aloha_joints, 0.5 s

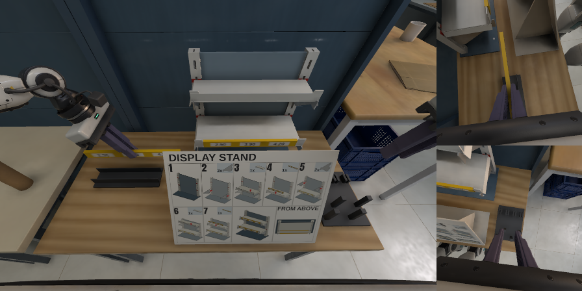R joints 104 87 -88 120 -87 95 -148, 381 -404 279, 18 0 -98, 1 -100 0, 28. L joints 94 62 -105 95 -72 67 -61, 474 270 155, 1 -34 -94, -100 -1 -1, 9. Torso joints 389. Base. Head 0 51. Camera 146 0 592, 63 0 -78, 0 -100 0
[1.643, 1.073, -1.839, 1.667, -1.250, 1.171, -1.069, 0.07, 1.813, 1.527, -1.538, 2.097, -1.516, 1.653, -2.578, 0.22, 0.389, 0.000, 0.000, 0.000, -0.002, 0.889]

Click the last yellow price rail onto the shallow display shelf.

[1.782, 0.895, -1.782, 1.756, -1.210, 1.237, -0.772, 0.00, 1.812, 1.528, -1.538, 2.098, -1.516, 1.651, -2.579, 0.22, 0.389, 0.000, 0.000, 0.000, -0.004, 0.888]
